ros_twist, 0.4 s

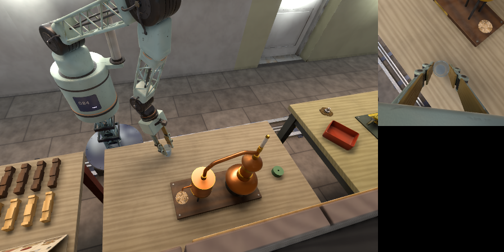R 455 410 67, 27 27 -92, 69 -72 -1, 49. Base. Camera 1067 343 1027, -60 19 -78, 24 97 5

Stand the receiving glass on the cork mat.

twist: {linear: {x: 0.104, y: -0.019, z: 0.073}, angular: {x: 0.15, y: 0.07, z: -0.07}}
gripper: {position: 0.047}
cmd_vel: {linear: {x: 0.000, y: 0.000}, angular: {z: 0.000}}
